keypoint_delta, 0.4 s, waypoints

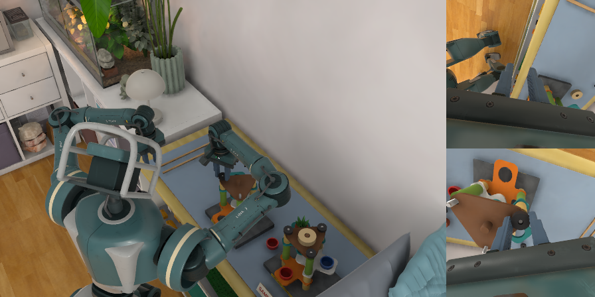R -44 1248 1212, 0 100 0, -88 0 48, 29. L -296 1214 1250, 0 100 0, 78 0 62, 25. Base. Camera 1480, -2 68 73, 100 3 0

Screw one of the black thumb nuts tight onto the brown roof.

R501500501465500481533500519 L500500500 B500500500
